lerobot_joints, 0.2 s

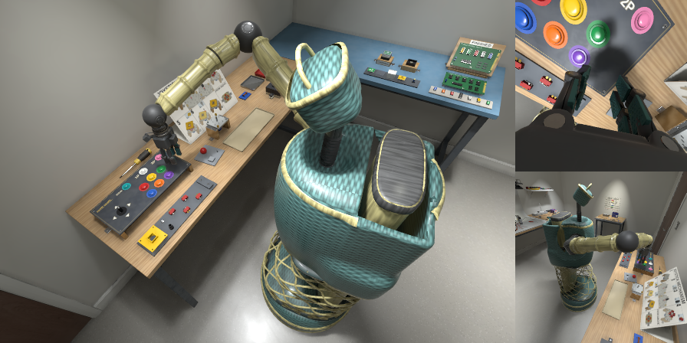R joints 121 29 60 105 113 71 -126, 707 -41 124, 1 1 -100, 19 -98 -1, 45. Torso joints 522. Base. Camera 28 513 980, 27 -55 -79, -93 -37 -5
{"j1.pos": 120.8, "j2.pos": 29.0, "j3.pos": 60.5, "j4.pos": 105.3, "j5.pos": 113.2, "j6.pos": 70.9, "j7.pos": -125.6, "grip.pos": 41, "t1.pos": 522.0, "forward.pos": 0.0, "left.pos": 0.0, "turn_left.pos": 0.0}

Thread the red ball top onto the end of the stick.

{"j1.pos": 122.4, "j2.pos": 35.4, "j3.pos": 58.6, "j4.pos": 109.8, "j5.pos": 112.0, "j6.pos": 71.5, "j7.pos": -125.7, "grip.pos": 41, "t1.pos": 522.0, "forward.pos": 0.0, "left.pos": 0.0, "turn_left.pos": 0.0}
